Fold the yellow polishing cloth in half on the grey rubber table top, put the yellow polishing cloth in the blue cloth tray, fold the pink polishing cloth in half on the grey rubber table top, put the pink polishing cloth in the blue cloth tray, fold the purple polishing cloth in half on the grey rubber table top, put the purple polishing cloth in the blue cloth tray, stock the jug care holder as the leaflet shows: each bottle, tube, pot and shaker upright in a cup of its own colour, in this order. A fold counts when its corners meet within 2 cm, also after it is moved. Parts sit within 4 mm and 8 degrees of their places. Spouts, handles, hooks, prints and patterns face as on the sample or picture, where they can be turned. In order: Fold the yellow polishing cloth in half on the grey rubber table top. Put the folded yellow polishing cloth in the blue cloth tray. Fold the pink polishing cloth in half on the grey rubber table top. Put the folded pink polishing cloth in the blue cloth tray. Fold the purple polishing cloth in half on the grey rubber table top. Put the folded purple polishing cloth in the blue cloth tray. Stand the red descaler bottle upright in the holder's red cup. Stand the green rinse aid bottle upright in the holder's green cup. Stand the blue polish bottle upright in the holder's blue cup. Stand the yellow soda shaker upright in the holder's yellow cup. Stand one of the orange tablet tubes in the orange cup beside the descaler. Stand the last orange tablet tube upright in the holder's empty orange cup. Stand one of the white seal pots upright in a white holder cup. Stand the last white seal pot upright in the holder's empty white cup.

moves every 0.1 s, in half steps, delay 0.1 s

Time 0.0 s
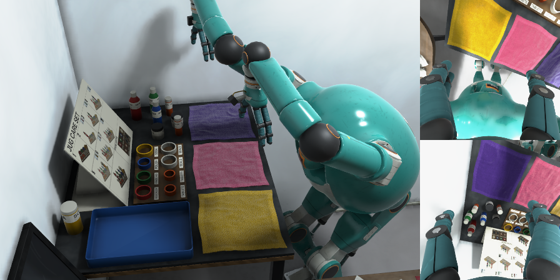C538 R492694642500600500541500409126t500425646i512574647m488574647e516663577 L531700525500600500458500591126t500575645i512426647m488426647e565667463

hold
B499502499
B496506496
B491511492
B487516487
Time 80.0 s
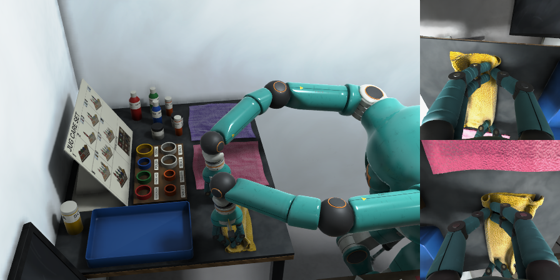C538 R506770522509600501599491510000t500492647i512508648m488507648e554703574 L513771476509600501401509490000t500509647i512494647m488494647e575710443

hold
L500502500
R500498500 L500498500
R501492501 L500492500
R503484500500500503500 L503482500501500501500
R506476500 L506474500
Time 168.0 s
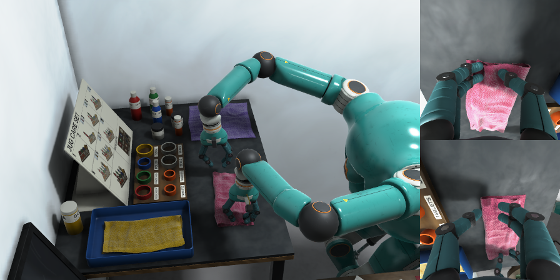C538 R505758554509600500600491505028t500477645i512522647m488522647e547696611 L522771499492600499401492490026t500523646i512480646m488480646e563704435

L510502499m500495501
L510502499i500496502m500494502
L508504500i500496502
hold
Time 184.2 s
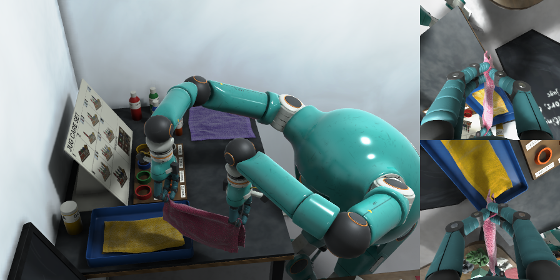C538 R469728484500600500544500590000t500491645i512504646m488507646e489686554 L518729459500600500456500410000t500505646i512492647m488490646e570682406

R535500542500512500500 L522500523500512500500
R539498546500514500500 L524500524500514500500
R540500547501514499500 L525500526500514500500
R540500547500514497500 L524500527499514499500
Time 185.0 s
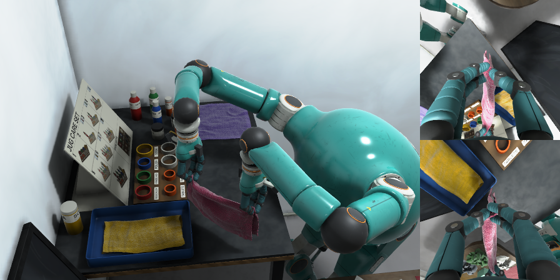C538 R486728504500600500562500579000t500491645i512504646m488507646e489684577 L528729470500600500438500421000t500505646i512492647m488490646e569681408

R540502547501514499500 L522502526500514500500
R542504546501514499500 L521504527500514500500
R542504546501516499500 L521506527500514500500
R543504547501514499500 L521506527500514500500
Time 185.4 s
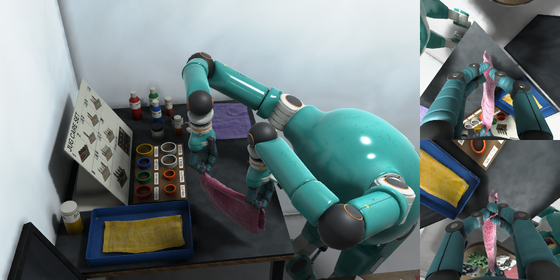C538 R496729516500600500571500570000t500491645i512504646m488507646e493683590 L533730477500600500429500429000t500505646i512492647m488491646e567680410

R543506547500514500500 L521506527500516500500
R542508546500514500500 L521506527501514499500
R542508546500514497500 L521508527501514499500
R542508546500514497500 L522508529500514500500
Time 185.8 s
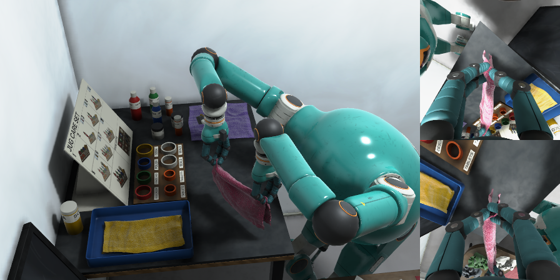C538 R504730525499600500577501563000t500492645i512504646m488507646e496684597 L537731482500600500423500437000t500505646i512492647m488491646e565680412

R540508545501514499500 L522510529500514500500
R539510543500512500500 L524512530500512500500e490492518
R538514539500510500500 L524512527500510500500
R533514535501508499500 L522512526500508500500
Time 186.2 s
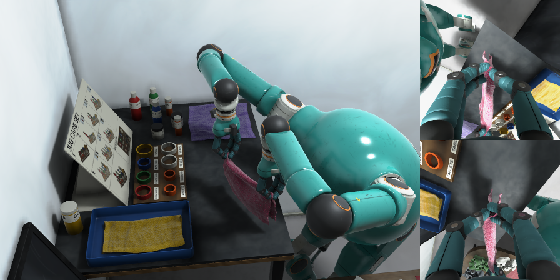C538 R514733536500600499584501555000t500492645i512504646m488507646e502686609 L543734489500600500416500445000t500505646i512492647m488491646e562678417

R526512527501506499500 L517512523
R519510520 L512512516500504500500
R513506513500502500500 L510508510
R507504507 L506504506
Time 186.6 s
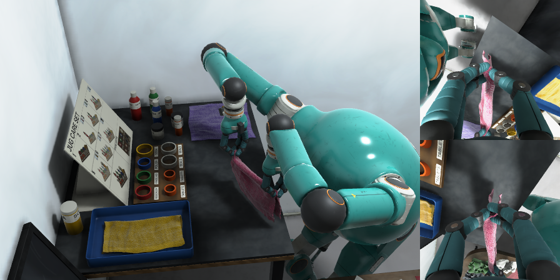C538 R518735540500600500585500552000t500492645i512504646m488507646e504687613 L546736493500600500415500448000t500505646i512492647m488491646e560678419

hold
R500500500
hold
hold
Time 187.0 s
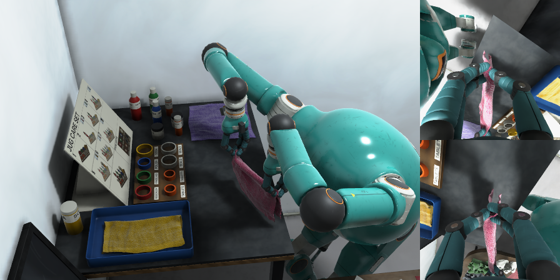C538 R519735541500600500585500552000t500492645i512504646m488507646e504688614 L546736493500600500415500448000t500505646i512492647m488491646e559678420

hold
R496506499 L497506500
R494514497 L494514497
R490524496e500500497 L489524494
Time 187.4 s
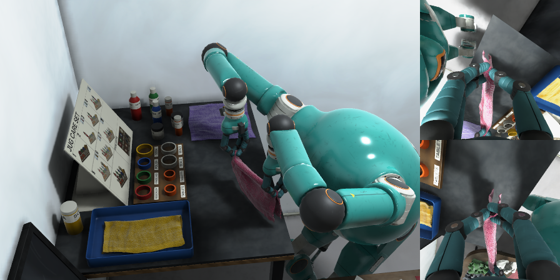C538 R518736541500600500585500552000t500492645i512504646m488507646e504688614 L546737493500600500415500448000t500505646i512492647m488491646e559678420

R486530491 L485530490
R479534487 L480534488
R475536485 L475534485
R472536483 L473534484
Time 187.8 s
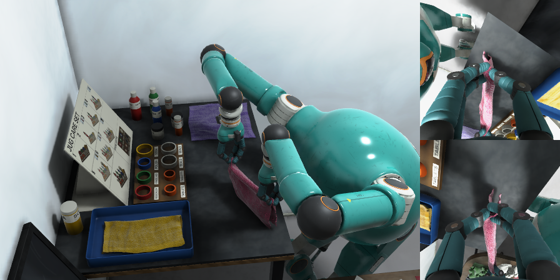C538 R515743539500600500585500552000t500492645i512504646m488507646e503689613 L542744491500600500415500448000t500505646i512492647m488491646e558682418

R472534483 L472534483
R472534483500500500500 L471534484
R472534485 L472536483501500499500
R473534484501500499500 L473534484503500497500
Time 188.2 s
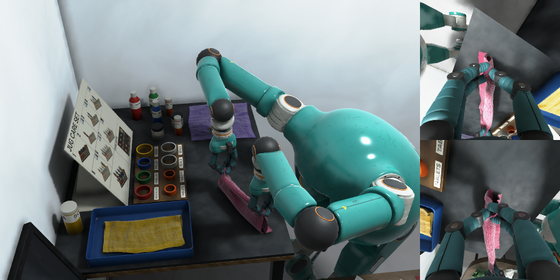C538 R509751535500600500585499552000t500492645i512504646m488507646e500691609 L536752487500600500415500448000t500505646i512492647m488491646e556688416

R473536484503500497500 L473534484
R473536484 L473536484501500499500
R473536484500500497500 L473536484503500497500
R473536484501500496500e486506480 L473536484501500496500
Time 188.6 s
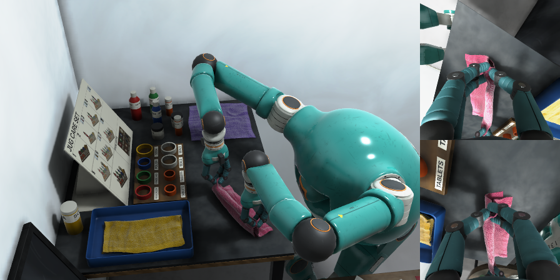C538 R502760531503600502585497552000t500492645i512504646m488507646e495694604 L529760483503600502415504448000t500505646i512492647m488491646e556696413

R475536485503500494500 L475536485501500496500
R476534487 L476534487503502497500e496520499
R480532488503502497500 L480532488503500497500e499516496
R486522491 L486522491503500497500
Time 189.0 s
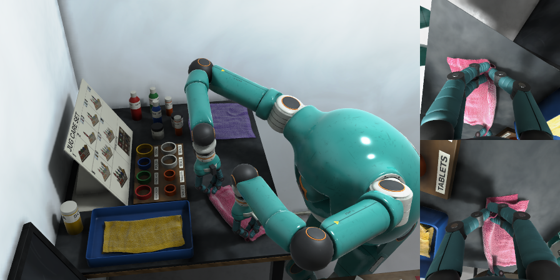C538 R497767528506600504585493552000t500492645i512504646m488507646e493695600 L525767480506600503415507449000t500505646i512492647m488491646e555700412

R490514493501500499500 L490516496
R494508497 L496508499501500499500
hold
hold
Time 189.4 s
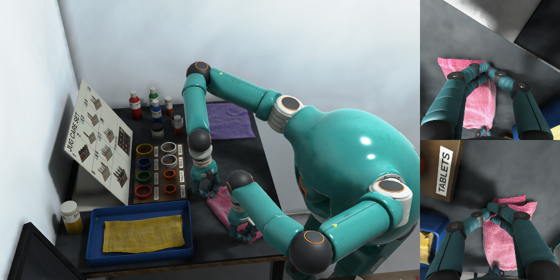C538 R496769527507600505585492552000t500492645i512504646m488507645e491697598 L523770480507600505415509449000t500505646i512492647m488491646e555703412

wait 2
R500500500t500509495i500493496m500495498
R500498500t500500498i500503499m500503500
R500496500t500490500i500514500m500512501
Rt500486501i500518501m500515502
Rt500486502i500516501m500514502
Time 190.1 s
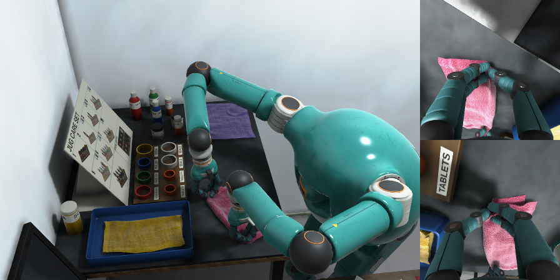C538 R496769527507600505585492552001t500490644i512507646m488509645e491697598 L523770480507600505415509449000t500505646i512492647m488491646e555703412

Rt500493501i500509501m500507501
Ri500503500
hold
hold
R500492500
